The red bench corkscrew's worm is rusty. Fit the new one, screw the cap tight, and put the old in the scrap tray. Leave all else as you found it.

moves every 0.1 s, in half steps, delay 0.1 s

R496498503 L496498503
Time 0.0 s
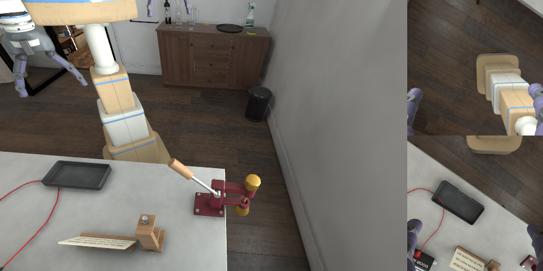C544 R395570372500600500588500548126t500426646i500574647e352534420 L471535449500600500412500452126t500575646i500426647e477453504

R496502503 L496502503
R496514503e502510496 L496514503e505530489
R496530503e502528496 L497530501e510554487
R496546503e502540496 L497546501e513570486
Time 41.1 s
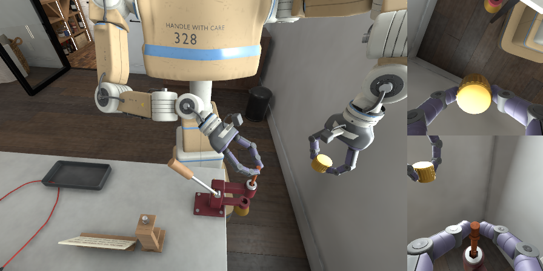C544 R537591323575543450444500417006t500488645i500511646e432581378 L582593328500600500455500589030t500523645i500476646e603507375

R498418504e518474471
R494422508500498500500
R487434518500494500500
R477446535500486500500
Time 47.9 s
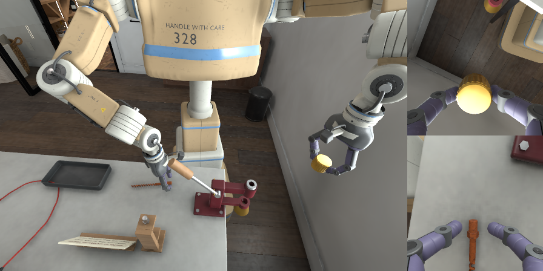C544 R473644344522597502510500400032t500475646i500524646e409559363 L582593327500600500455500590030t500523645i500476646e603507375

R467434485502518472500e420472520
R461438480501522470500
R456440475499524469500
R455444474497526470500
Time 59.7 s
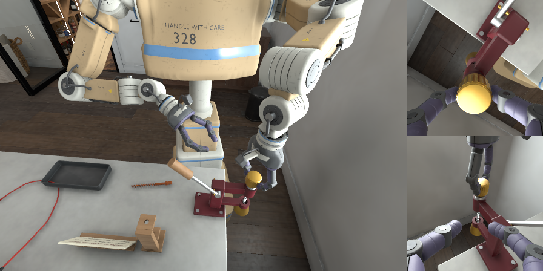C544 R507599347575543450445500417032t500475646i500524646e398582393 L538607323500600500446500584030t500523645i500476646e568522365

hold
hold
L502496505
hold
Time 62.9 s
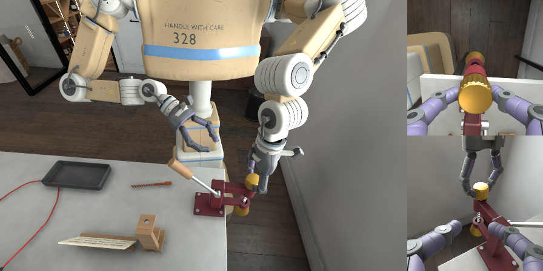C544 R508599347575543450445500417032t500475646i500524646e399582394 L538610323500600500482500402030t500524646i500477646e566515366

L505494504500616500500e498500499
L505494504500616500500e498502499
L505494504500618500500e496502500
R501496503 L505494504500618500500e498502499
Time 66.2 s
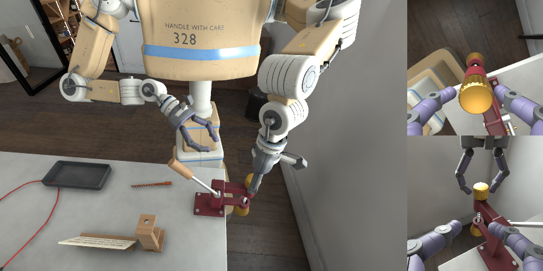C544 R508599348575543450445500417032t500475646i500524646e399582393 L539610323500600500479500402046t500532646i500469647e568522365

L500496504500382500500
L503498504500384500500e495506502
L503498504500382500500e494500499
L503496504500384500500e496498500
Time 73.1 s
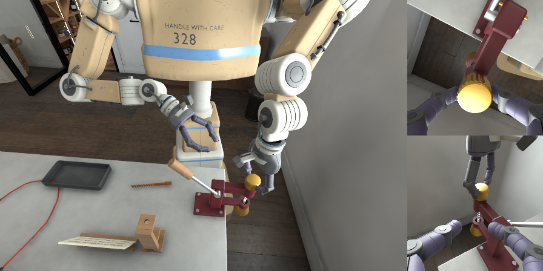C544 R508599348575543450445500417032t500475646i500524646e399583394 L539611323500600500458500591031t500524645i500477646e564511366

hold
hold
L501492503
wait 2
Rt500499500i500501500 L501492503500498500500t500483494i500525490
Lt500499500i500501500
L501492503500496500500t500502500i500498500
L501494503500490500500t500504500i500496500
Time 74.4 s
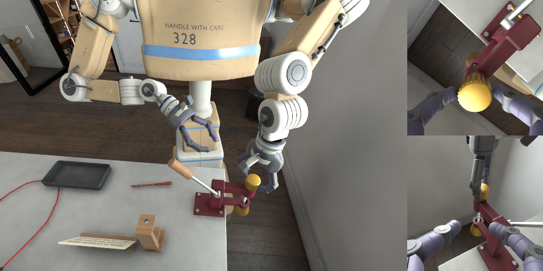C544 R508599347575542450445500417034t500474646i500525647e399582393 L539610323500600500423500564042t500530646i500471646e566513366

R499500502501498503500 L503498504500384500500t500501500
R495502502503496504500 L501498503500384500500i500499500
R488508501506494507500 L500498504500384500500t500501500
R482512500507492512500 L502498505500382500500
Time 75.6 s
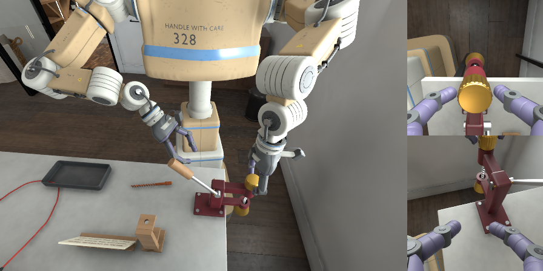C544 R491613346562575478467500405034t500474646i500525647e394563373 L539610323500600500518500402045t500531646i500470646e567522365

R458536496511480534500 L503496504500382500500e495498497
R461540499509480533500e529472467 L502498505500384500500e494498499
R459544498508478535500 L502498505500382500500e493504501
R460542497506478534500 L503494504499384502500
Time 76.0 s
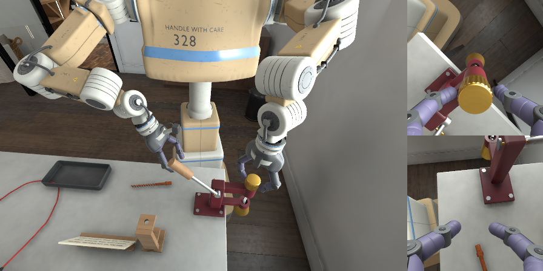C544 R481621345546588491481500402034t500474646i500525647e399557367 L539610323500600500585500447045t500531646i500470646e567521365

R459550498506480534500 L502500505500384500500e493506501
R460548497503482532500 L503498504500384500500e491500500
R459550498503480532500e542482476 L502496505500382500500e491498500
R459550498500480533500e544482477 L502496505500382500500e496502500
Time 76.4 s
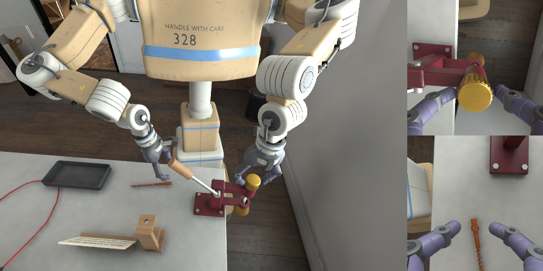C544 R472633344525597500496501400034t500474646i500525647e406555362 L539610323500600500597500526045t500531646i500470646e567522365

R461546497499482530500e545490479 L502498505500382500500e496504500
R468540498498484528500e541494484 L503498504500384500500e496502500
R472532498498488523500e538492485 L502498505500382500500e496502500
R480526500498490519500e532492488 L502498505500384500500e494502499
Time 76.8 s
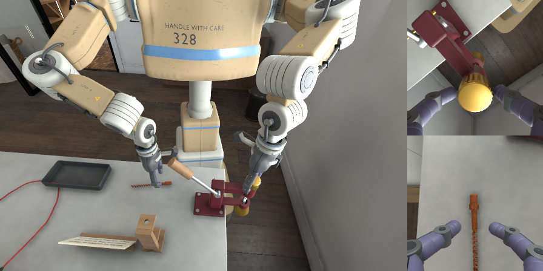C544 R464642343506600501507500400034t500474646i500525647e413554359 L539610323500600500546500589045t500531646i500470646e567521365

R486516502499492513500e522498495 L502498505500386500500
R490510502 L503498504500384500500
R496504503498498504500 L502498505500394500500
R499500502499500502500 L502496505498410499500
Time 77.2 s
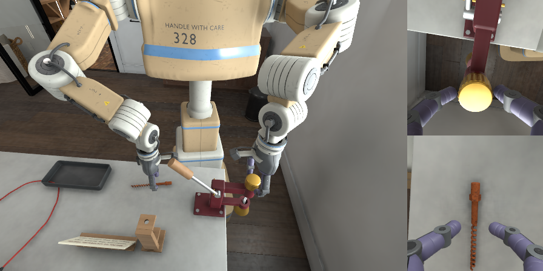C544 R462645343500600500511500401034t500474646i500525647e416554358 L539610323500600501470500596045t500531646i500470646e567524365

L502496505498444499500
hold
hold
L502498505500500500500
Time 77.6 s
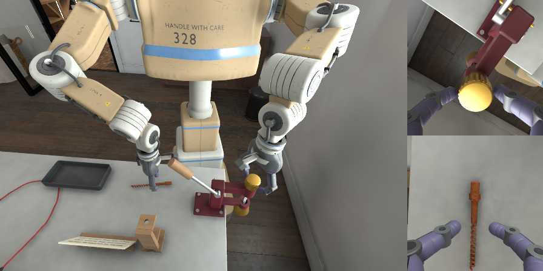C544 R462645343500600500511500401034t500474646i500525647e416554358 L539610323500600500448500585045t500531646i500470646e567525365

hold
hold
L502498505
L502500505
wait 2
L502498505
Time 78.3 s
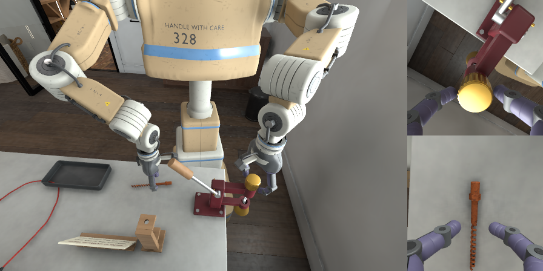C544 R462645343500600500511500401034t500474646i500525647e416554358 L539611323500600500448500585045t500531646i500470646e567526365

hold
R501498503t500505500i500495500 Lt500496500i500505500
R503504504 L502496505500498500500
R502512505t500505500i500495500 Lt500496500
R504520506500498500500t500505500i500495500 L502498505499496502500t500496500i500504500
R504522506t500505500i500495500 Lt500496500i500505500
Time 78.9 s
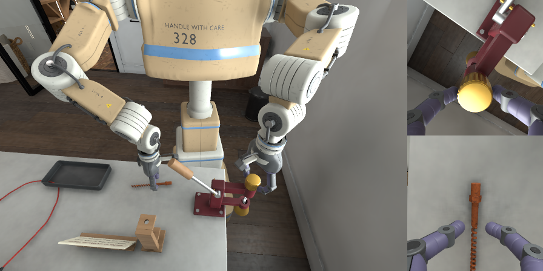C544 R462648343500600500511500401022t500480646i500519647e417555359 L539611323500600500446500584036t500527646i500474647e568526365

R505516504t500505500i500495500 L502498505500496500500i500507498
R503508504t500505500i500495500 Lt500484495i500525491
R501502503t500505500i500495500 L500498504500496500500t500472488i500540480
Rt500505500i500495500 L500498504500512500500t500468485i500544475
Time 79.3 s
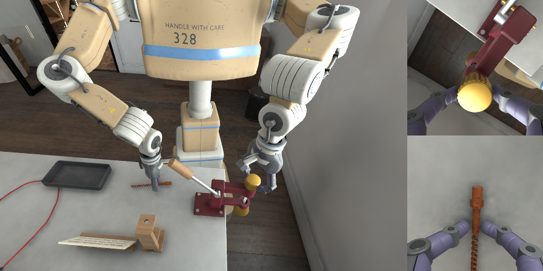C544 R463650343500600500512500401011t500486646i500514647e418556359 L539611323500600500444500583032t500525646i500476646e568526365

Rt500505500i500495500 L500496504500546500500t500468484i500545474
Rt500505500i500495500 L501496503500580500500t500469485e493482501
Rt500506500i500498500 L500496504500602500500
Rt500504498i500496498 L498496504500612500500
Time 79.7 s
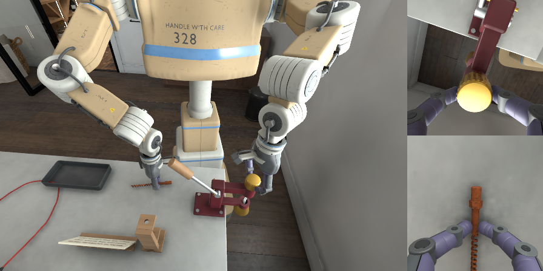C544 R463650344500600501512501401006t500489647i500511647e418556359 L539611323500600500489500599031t500523645i500476646e568523365

Rt500506497i500491496 L498496504500618500500
Rt500508496i500487494 L499496506500620500500
Rt500508496 L499496506500620500500
Rt500509496 L498496508502620501500e488476503
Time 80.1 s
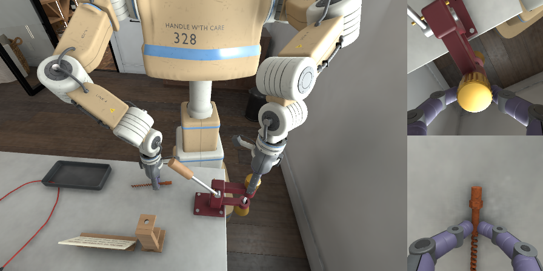C544 R463650343500600501512501401003t500490646i500510646e418557359 L539611323500600499565501576031t500523645i500476646e568519365

L498496508503620499500e484476501
L500496509501620498500e488488501
R499496502 L502496510500618500500e496496500
R499490502 L502496510500618500500e498502499
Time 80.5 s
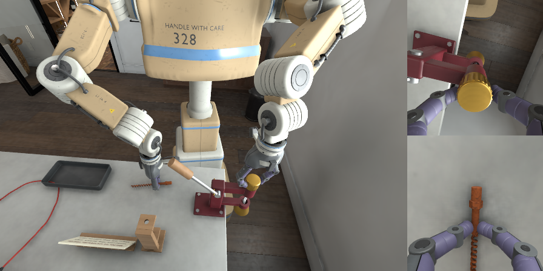C544 R463650343500600501512501401003t500490646i500510646e418556359 L539611322500600499600500501031t500523645i500476646e567516365

R501484503 L504496511501618498500e496504500
R500476504 L504496511501618498500e494506499
R500470504 L504496511501616498500e494506499
R504464502 L507496510501616498500e494506499
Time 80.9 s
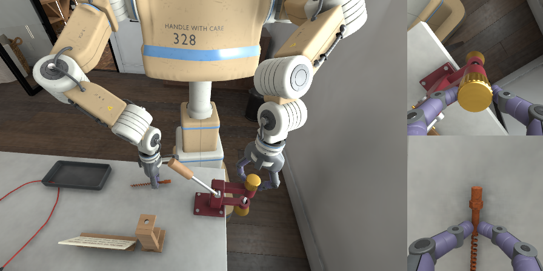C544 R462646343500600500512500401003t500490646i500510646e417554359 L538611322500600500568500427031t500524645i500476646e567516365

R503464504e502472486 L507496510501616498500e494504499
R501464503e503464484 L507496508501618498500e494504499
R501468503e504466486 L507496508500618500500e496504500
R503476504e504478491 L508496506498618499500e496502500
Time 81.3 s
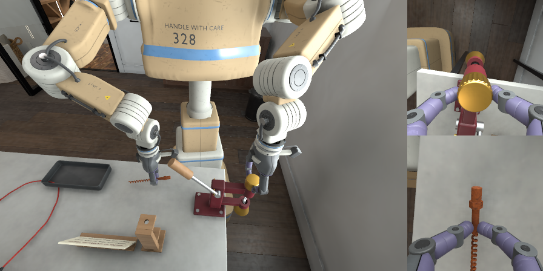C544 R462640343500600500512500401003t500490646i500510646e416549356 L538611323500600500493500400031t500524645i500476646e566516366

R502482501e504482491 L508496506498618499500e495502497
R501490503e505488494 L509496504499616497500e495504497
R501494503 L509496504498616499500e497502501
L507496503500616500500e496502500
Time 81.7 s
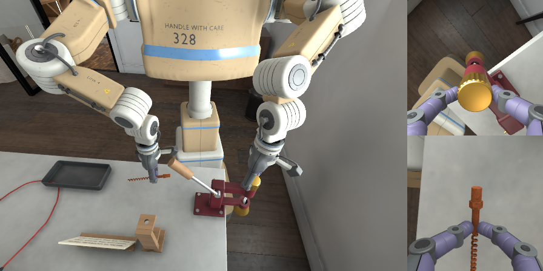C544 R462638343500600500512500401003t500490646i500510646e416546355 L538611323500600500421500439031t500524645i500476646e566515366

L508496502500616500500e496506498
L506496501498616499500e496506498
L506496501498620499500
L504496500498618499500e493494501
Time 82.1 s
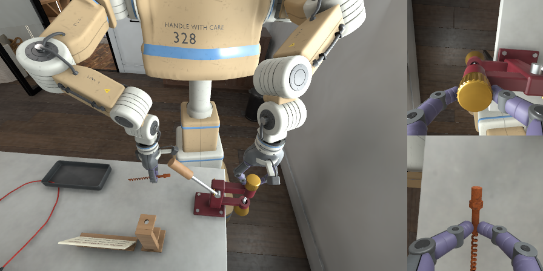C544 R463638343500600500512500401003t500490646i500510646e417546355 L539611324500600500401500517031t500524645i500476646e566515366

L504494502500616500500
L502494501499612502500
L502496501500604500500
R501496503 L501496503500578500500
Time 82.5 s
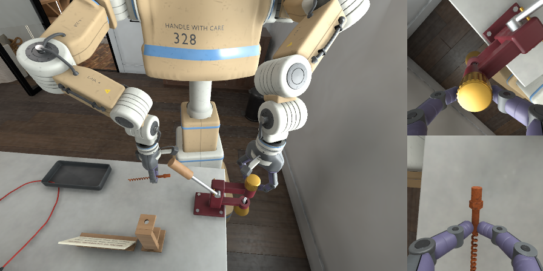C544 R463638343500600500512500401003t500490646i500510646e416546355 L539611323500600500441500581030t500524645i500476646e564512366

L501496503500542500500
R501496503
hold
hold
hold
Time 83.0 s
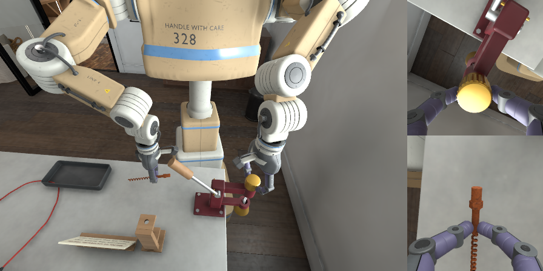C544 R463638343500600500512500401003t500490646i500510646e416546355 L539611323500600500455500589031t500524645i500476646e564511366

hold
L501494503
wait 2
R490494502 Lt500475489i500538481
R478492501500502500500 L501494503500502500500t500490497i500516495
R457488497500504500500 Lt500501500i500499500
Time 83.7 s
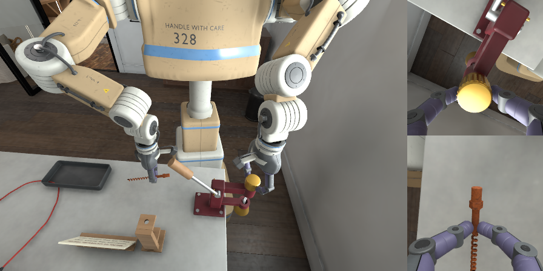C544 R461638343500600500511500401003t500490646i500510646e414546356 L539611323500600500455500589031t500524645i500476646e564511366

R438486495503506499500 L501494503500500500500t500503500i500497500
R417484494503508499500 L501488503499498502500t500504500i500495500
R399482494503508499500 L503482504499496502500t500513500i500487500
R389484501502510501500 L502468505500490500500
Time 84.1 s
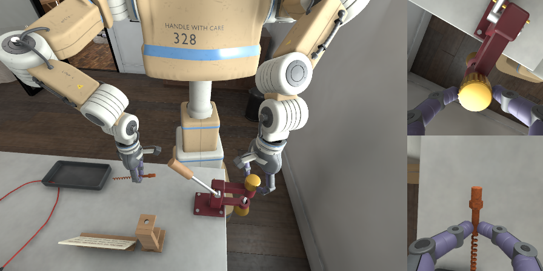C544 R444635342501600502506502400003t500490646i500510646e400543360 L539609323500600500453500588044t500531645i500470646e564510367

R389488505500510500500e419478541 L504454506500484500500t500508500
R388494512500510500500e422480548 L510436507500478500500i500497500
R391498515500510500500e430484551 L517426506500474500500
R390502522499510502500e433486557 L523420508500470500500
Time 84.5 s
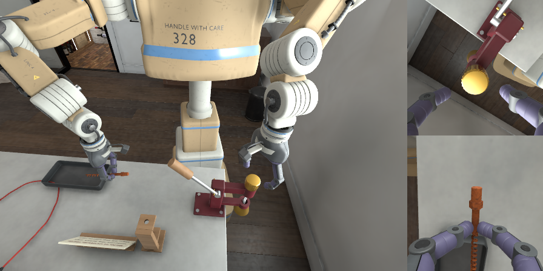C544 R421634343501600502499502400003t500490646i500510646e383539370 L540598323500600499441500581060t500539645i500462646e567502368

R393506525499508502500 L526420510502470501500
R404510526499508502500 L528428511502472501500
R415514526498508504500 L526440510500476500500
R434520522496506503500 L521458508501482498500
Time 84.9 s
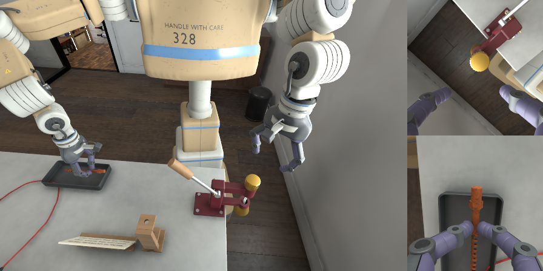C544 R401637348500600501493501400003t500490646i500510646e372537382 L545584325500600500426500568060t500539645i500462646e573493372

R452530517 L515472505501488498500
R475536510499502502500 L507486503
R490540507
R500534504
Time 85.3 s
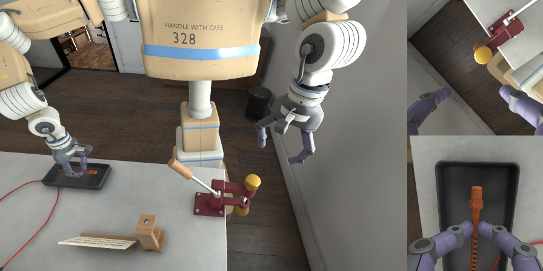C544 R394644350500600501491501400003t500490646i500510646e371540384 L546580325500600500423500564060t500539645i500462646e573491373

R501524503
R502512501
R503506504
hold
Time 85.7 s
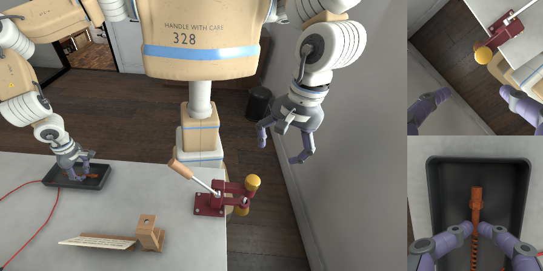C544 R394649350499600501491501400003t500490646i500510646e372542384 L547580325500600500423500564060t500539645i500462646e573491373

hold
R502496501
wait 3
R502494501
hold
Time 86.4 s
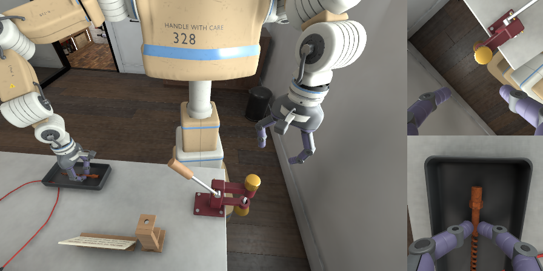C544 R394649350499600500491500400003t500490646i500510646e372542384 L547580325500600500423500564060t500539645i500462646e573491373

hold
R501496503
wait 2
R501494503499500497500t500504499i500494498
Rt500500499i500499500
R501492503499500497500t500498500i500502500
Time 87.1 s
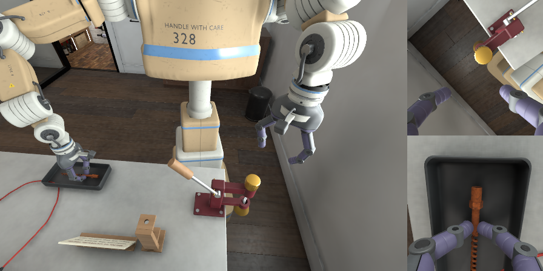C544 R394648350500600500491500400004t500489646i500510646e372541384 L547580325500600500423500564060t500539645i500462646e573491373

R504490502499500497500t500496500i500504500
R504486502t500490500i500511500
R501480503501500498500t500484500i500517500
R503464504i500514500
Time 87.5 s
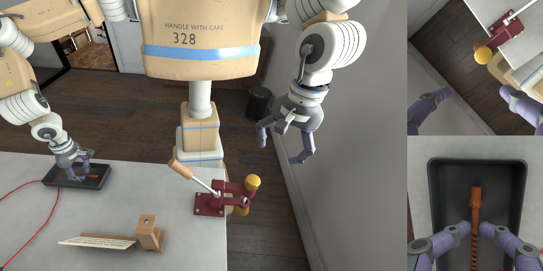C544 R394647350502600500491500400018t500482646i500517647e371540385 L547580325500600500423500564060t500539645i500462646e573491373

R504448506
R511432510499500497500
R516420514
R522410519500500496500
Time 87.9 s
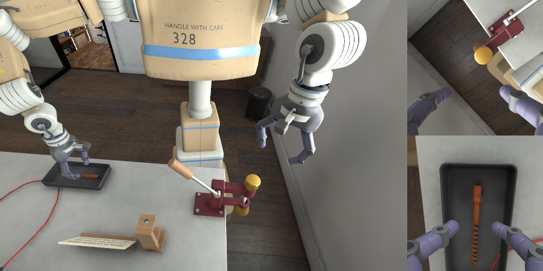C544 R395636351504600499491500400040t500472646i500528647e367535389 L547580325500600500423500564060t500539645i500462646e573491373

R526406521501500494500
R525418523501500494500
R524432520
R519450516502500496500
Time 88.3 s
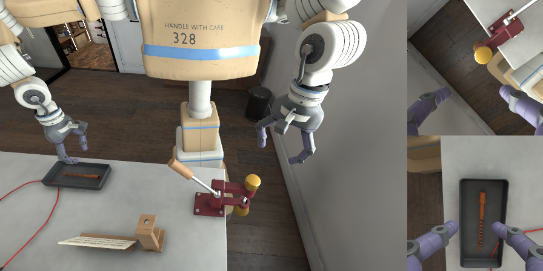C544 R400619355507600499491499400040t500472646i500528647e364529394 L547580325500600500423500564060t500539645i500462646e573491373

R513466510
hold
R503492504
hold
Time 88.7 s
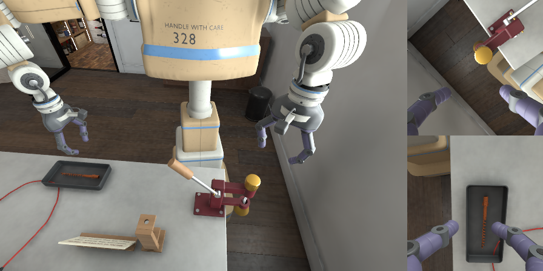C544 R402613356508600499491500400040t500472646i500528647e364528395 L547580325500600500423500564060t500539645i500462646e573491373

hold
hold
hold
hold
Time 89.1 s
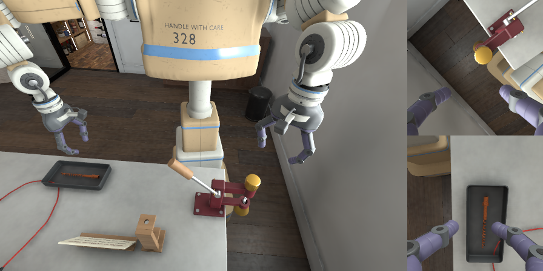C544 R402613356508600500491500400040t500472646i500528647e364528395 L547580325500600500423500564060t500539645i500462646e573491373

hold
hold
hold
hold
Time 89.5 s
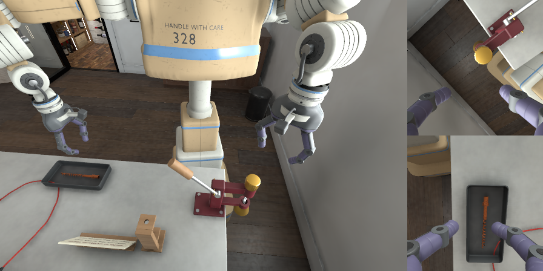C544 R402613356508600500491500400040t500472646i500528647e364528395 L547580325500600500423500564060t500539645i500462646e573491373

done
